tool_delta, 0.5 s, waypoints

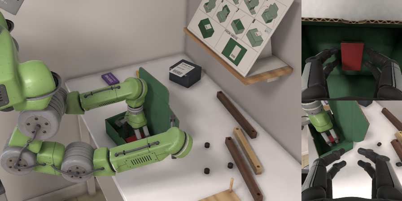R 70 985 1082, -3 67 74, 100 -2 6, 30, tips 18 -24 147, 18 23 146, -18 23 147, -18 -23 146. L -60 1106 1238, 0 100 0, -55 0 83, 68, tips 18 42 146, 18 -42 147, -18 -41 147, -18 42 147. Base. Camera 1125, 0 59 81, 100 0 0

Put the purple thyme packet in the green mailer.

R500500500500500500499t500499500i500500500m500500500r500500500 L500502440500500499501t500502500i500498500m500498500r500502500 B500500500
